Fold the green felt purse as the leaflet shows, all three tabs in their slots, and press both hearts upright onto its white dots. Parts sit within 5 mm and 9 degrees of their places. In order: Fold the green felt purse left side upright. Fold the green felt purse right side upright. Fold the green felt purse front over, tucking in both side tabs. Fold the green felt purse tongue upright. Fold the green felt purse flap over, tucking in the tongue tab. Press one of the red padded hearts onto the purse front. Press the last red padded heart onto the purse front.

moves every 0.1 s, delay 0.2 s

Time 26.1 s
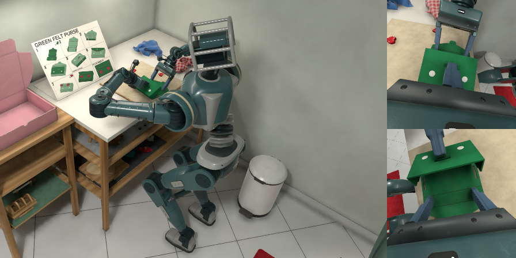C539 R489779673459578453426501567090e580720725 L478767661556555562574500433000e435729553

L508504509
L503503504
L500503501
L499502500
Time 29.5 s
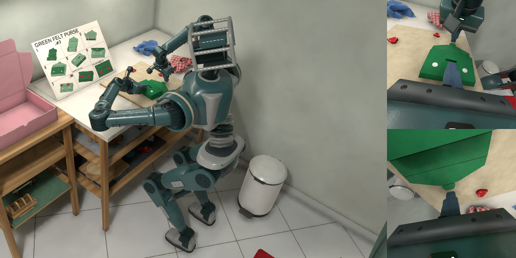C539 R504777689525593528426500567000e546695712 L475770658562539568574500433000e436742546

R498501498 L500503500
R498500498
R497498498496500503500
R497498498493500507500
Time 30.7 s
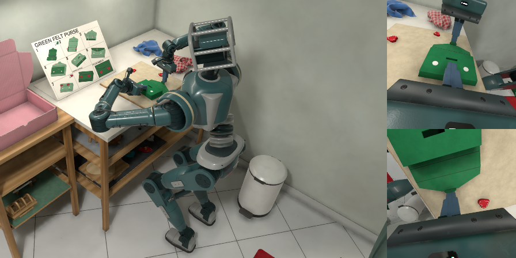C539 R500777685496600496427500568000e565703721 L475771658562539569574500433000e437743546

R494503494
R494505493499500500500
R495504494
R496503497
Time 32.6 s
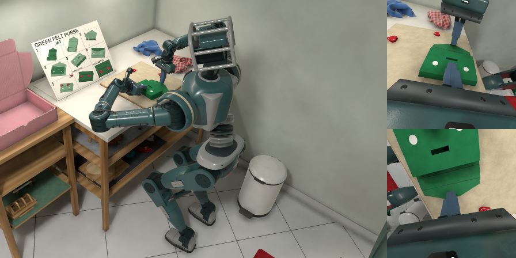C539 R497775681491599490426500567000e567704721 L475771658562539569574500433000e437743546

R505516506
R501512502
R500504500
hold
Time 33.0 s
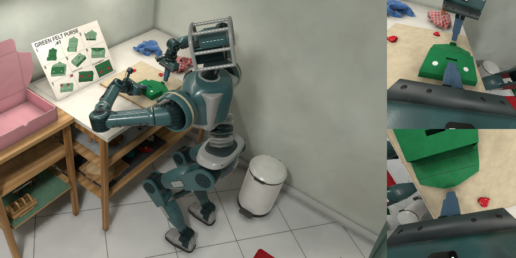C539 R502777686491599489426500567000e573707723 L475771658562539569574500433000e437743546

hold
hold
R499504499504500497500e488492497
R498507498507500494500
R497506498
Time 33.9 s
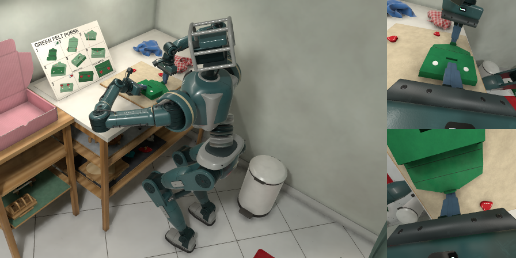C539 R501780686496600496426500567000e567705722 L475771658562539569574500433000e437743546

R499496499494500506500
R498495498491500508500
R498494497489500510500
R496493496489500511500
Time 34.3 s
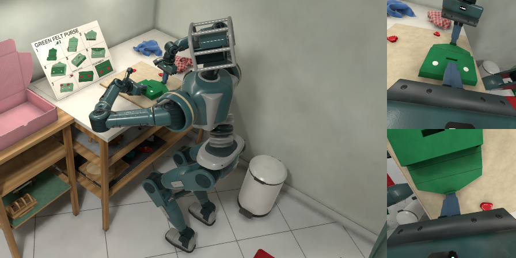C539 R500780685491599491426500568000e570707722 L475771658562539569574500433000e437743546

R495493495491500510500
R493493493494500506500
R491493491497500502540
R489492489501500498540
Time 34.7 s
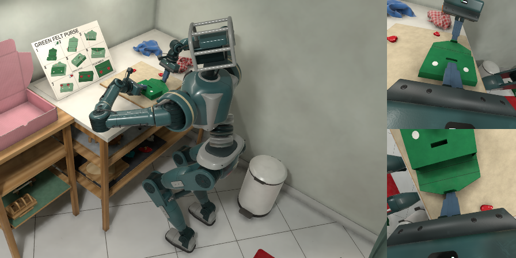C539 R499777683477594476426500568000e580712724 L475771658562539569574500433000e437743546

R488491488505500495540e472481496
R489491488507500493540
R490493490507500493540
R494496494505500496540
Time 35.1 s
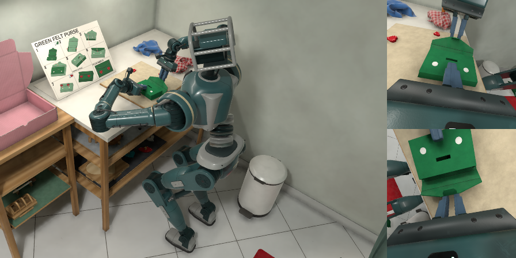C539 R495773679479595477426500568018e573708723 L475771658561539569574500433000e437743546

R498499498502500499540
R500500500500500500540
R500500500500500500540
R499500500500500500540
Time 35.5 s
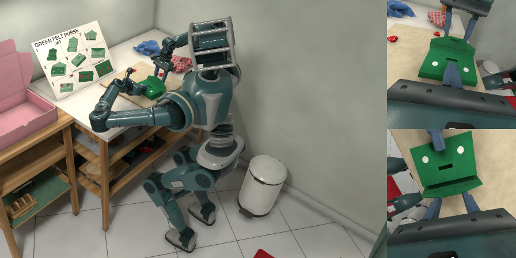C539 R492771676485597484426500568054e565703721 L475771658562539569574500433000e437743546

R500500500500500500538
hold
hold
hold
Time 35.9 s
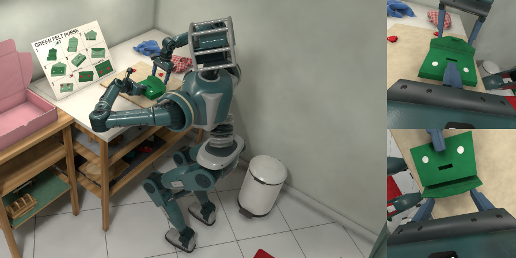C539 R492771676485597484426500568090e565703721 L475771658562539569574500433000e437743546

R495498495502500497500
R490496490505500495500
R487497487506500494500
R488498488505500495500
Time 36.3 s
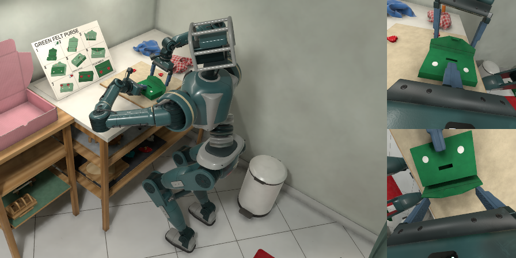C539 R492771675486598485426500568110e563702720 L475771658561539569574500433000e437743546

R492499491504500496500
R494500494504500497500
R494500495503501498500
R493500494502501498500
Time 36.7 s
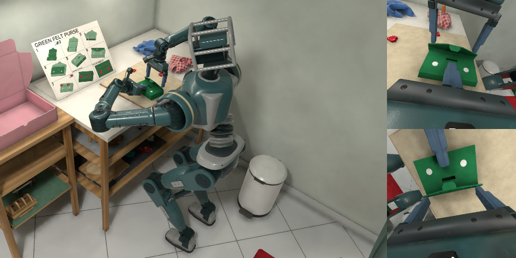C539 R487770671493599492426500567110e551698715 L475771658561539569574500433000e437743546

R494499494
R495500495
R498502498
R500503501
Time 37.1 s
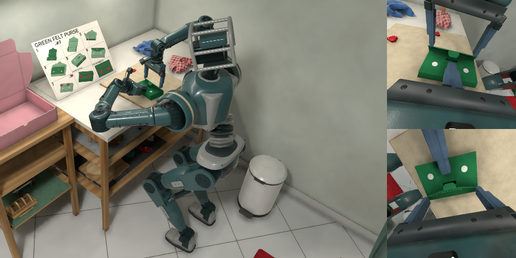C539 R485769668497600497426500568110e546696712 L475771658561539569574500433000e437743546

R501504502
R501505502
R501505502
hold
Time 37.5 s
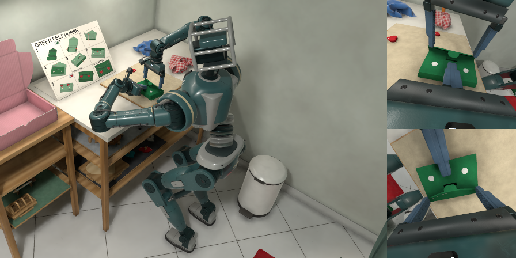C539 R484769667497600496426500568110e545696712 L475771658561539569574500433000e437743546

hold
hold
hold
R500502501500501500500
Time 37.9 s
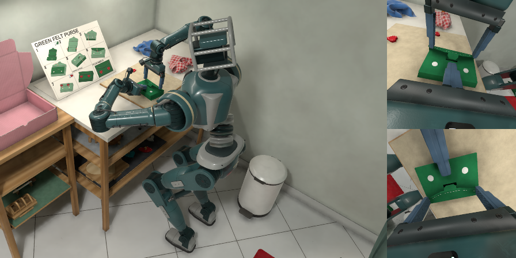C539 R485770668497600496426500568110e545697712 L475771658562539569574500433000e437743546

R500503501
R500504501
R499504501501501500500
R499503500e498497498
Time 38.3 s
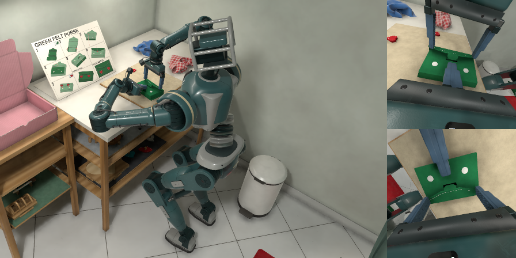C539 R485771668497600496427501568110e545697712 L475771658562539569574500433000e437743546

R498503499e498497498
R498503499
R499503499501500499500
R499502500
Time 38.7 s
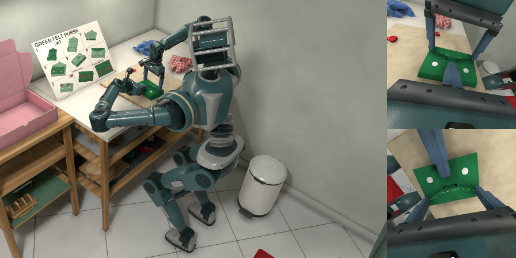C539 R484772667497600496428500569110e545696711 L475771658561539569574500433000e437743546

hold
hold
R499500500501500500500
R499501500502500499500
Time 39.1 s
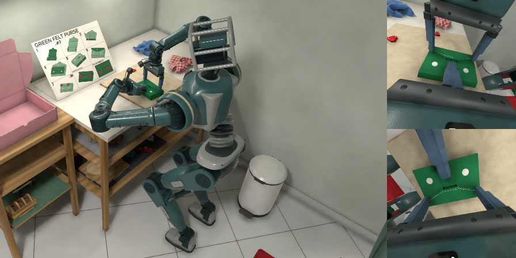C539 R484772667498600497428501569110e543696711 L475771658562539569574500433000e437743546

R499503499502500499500
R499504499502500499500
R499505500
R500506500
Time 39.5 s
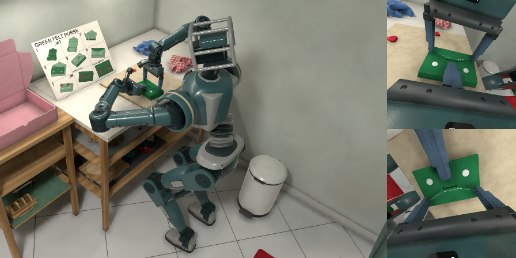C539 R484773667499600499428500569110e542696710 L475771658562539569574500433000e437743546

R500506501
hold
R500506501501500500500 L500503500
hold
hold
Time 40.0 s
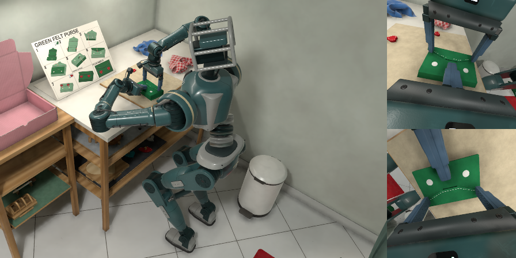C539 R483773667500600499428501569110e541696710 L475771658561539569574500433000e437743546

R503492504500503501460 L496490496494501504500
R507479509500508501460 L490478491489501509500
R511472522501516501460 L480475480487501513500e496452492
R514476537501525500460 L469483468484500515500e500457483
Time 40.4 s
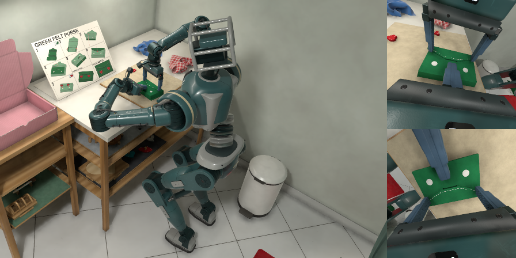C539 R484772667501600500429501570110e542696710 L474770657561542567574499433000e436741546

R515486550500532500460 L461491462481500519500e503462485
R515495558500535501462 L458497459478500522500e505462489
R516501560500536500500 L458500458477500522500
R514502555500536500500e527505507 L461499461479500520500
